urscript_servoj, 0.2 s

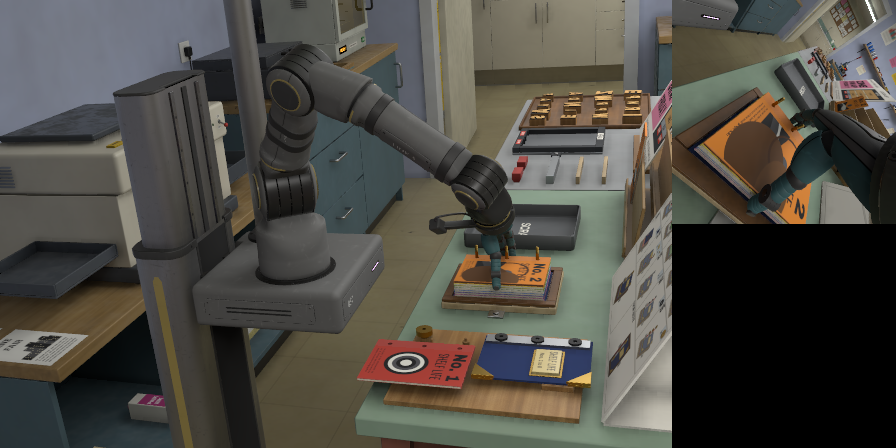R joints 57 31 41 102 21 62 -122, 446 -52 40, 12 1 -99, 0 100 1, 81, tips 13 -18 99, 18 101 96, 3 101 99. Torso joints 503. Base. Camera 635 -1274 588, -34 88 -34, 94 32 -10
servoj([0.9939, 0.5400, 0.7172, 1.7886, 0.3583, 1.0804, -2.1315])
rq_move(0)
set_thumb([0.013, -0.018, 0.099])
set_index([0.018, 0.101, 0.096])
set_middle([0.003, 0.101, 0.099])
set_torso([0.503])
set_base([0.000, 0.000, 0.0000])

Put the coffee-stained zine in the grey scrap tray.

servoj([0.9955, 0.5367, 0.7185, 1.7886, 0.3600, 1.0836, -2.1309])
set_thumb([0.013, -0.014, 0.101])
set_index([0.018, 0.100, 0.097])
set_middle([0.003, 0.098, 0.099])
set_base([0.000, 0.000, -0.0001])
